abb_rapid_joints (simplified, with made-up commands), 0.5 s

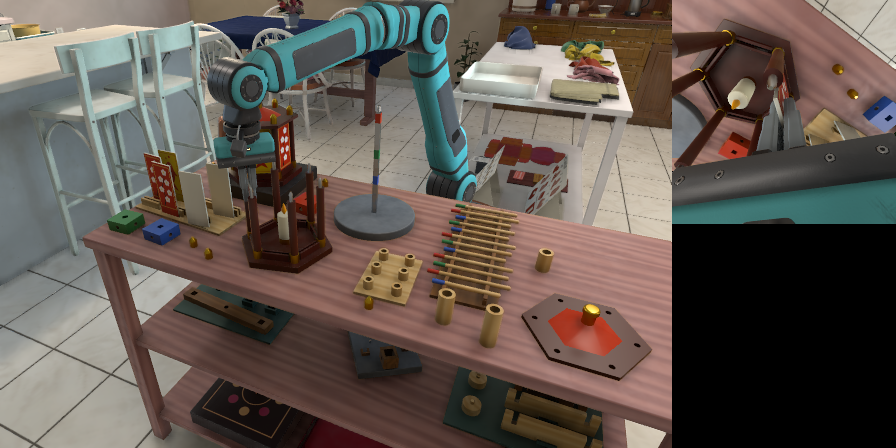R joints 23 21 78 0 81 117, 810 -314 906, 0 0 -100, 65 -76 0, 3. Camera 1522 172 1336, -79 -33 -51, -38 93 0
MoveAbsJ [22.7,21.5,77.7,-0.1,80.5,116.7], v10, fine, tool0;
g_MoveTo 2.9;

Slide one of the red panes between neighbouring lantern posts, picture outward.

MoveAbsJ [22.7,21.6,79.0,-0.1,79.1,116.7], v20, fine, tool0;
g_MoveTo 0.0;
